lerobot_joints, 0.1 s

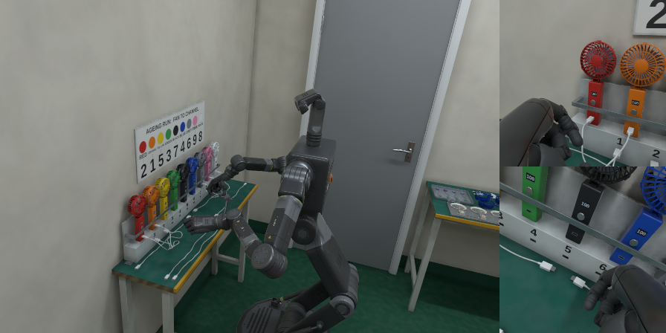R joints 37 39 -48 106 37 -69 54, 483 -135 108, -7 27 -96, 100 2 -7, 15, tips 17 26 106, 17 68 108, 6 43 74, -10 40 66, -21 39 59. L joints -1 55 -33 130 -25 -62 123, 435 260 162, 68 -32 -67, -65 -68 -34, 9, tips 17 -30 107, 18 -65 108, 7 -44 74, -10 -40 66, -21 -39 59. Torso joints 353. Base. Camera -187 1497 1023, 27 -88 -38, -95 -32 7
{"right_j1.pos": 37.2, "right_j2.pos": 38.6, "right_j3.pos": -47.9, "right_j4.pos": 106.1, "right_j5.pos": 37.1, "right_j6.pos": -69.0, "right_j7.pos": 54.4, "right_grip.pos": 16, "right_thumb_x.pos": 17.5, "right_thumb_y.pos": 25.6, "right_thumb_z.pos": 106.4, "right_index_x.pos": 17.5, "right_index_y.pos": 68.2, "right_index_z.pos": 107.7, "right_middle_x.pos": 6.4, "right_middle_y.pos": 43.4, "right_middle_z.pos": 74.0, "right_ring_x.pos": -9.6, "right_ring_y.pos": 39.7, "right_ring_z.pos": 66.2, "right_little_x.pos": -21.1, "right_little_y.pos": 39.3, "right_little_z.pos": 59.2, "left_j1.pos": -0.7, "left_j2.pos": 54.8, "left_j3.pos": -33.0, "left_j4.pos": 130.0, "left_j5.pos": -25.3, "left_j6.pos": -61.5, "left_j7.pos": 122.7, "left_grip.pos": 10, "left_thumb_x.pos": 17.1, "left_thumb_y.pos": -29.8, "left_thumb_z.pos": 106.5, "left_index_x.pos": 17.9, "left_index_y.pos": -64.7, "left_index_z.pos": 107.5, "left_middle_x.pos": 6.6, "left_middle_y.pos": -43.7, "left_middle_z.pos": 73.7, "left_ring_x.pos": -10.0, "left_ring_y.pos": -39.9, "left_ring_z.pos": 66.1, "left_little_x.pos": -21.3, "left_little_y.pos": -38.8, "left_little_z.pos": 59.4, "t1.pos": 352.8, "forward.pos": 0.0, "left.pos": 0.0, "turn_left.pos": 0.0}

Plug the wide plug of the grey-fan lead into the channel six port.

{"right_j1.pos": 37.5, "right_j2.pos": 38.1, "right_j3.pos": -48.0, "right_j4.pos": 103.9, "right_j5.pos": 37.4, "right_j6.pos": -67.8, "right_j7.pos": 53.2, "right_grip.pos": 24, "right_thumb_x.pos": 16.0, "right_thumb_y.pos": 18.6, "right_thumb_z.pos": 106.9, "right_index_x.pos": 16.5, "right_index_y.pos": 75.2, "right_index_z.pos": 107.7, "right_middle_x.pos": 6.4, "right_middle_y.pos": 43.4, "right_middle_z.pos": 74.1, "right_ring_x.pos": -9.6, "right_ring_y.pos": 39.7, "right_ring_z.pos": 66.4, "right_little_x.pos": -20.9, "right_little_y.pos": 39.4, "right_little_z.pos": 59.3, "left_j1.pos": -0.5, "left_j2.pos": 54.7, "left_j3.pos": -33.0, "left_j4.pos": 130.1, "left_j5.pos": -25.2, "left_j6.pos": -61.7, "left_j7.pos": 122.5, "left_grip.pos": 9, "left_thumb_x.pos": 17.2, "left_thumb_y.pos": -29.8, "left_thumb_z.pos": 106.5, "left_index_x.pos": 17.8, "left_index_y.pos": -64.5, "left_index_z.pos": 107.4, "left_middle_x.pos": 6.6, "left_middle_y.pos": -43.7, "left_middle_z.pos": 73.8, "left_ring_x.pos": -10.1, "left_ring_y.pos": -40.0, "left_ring_z.pos": 66.3, "left_little_x.pos": -21.0, "left_little_y.pos": -38.9, "left_little_z.pos": 59.4, "t1.pos": 352.8, "forward.pos": 0.0, "left.pos": 0.3, "turn_left.pos": 0.0}
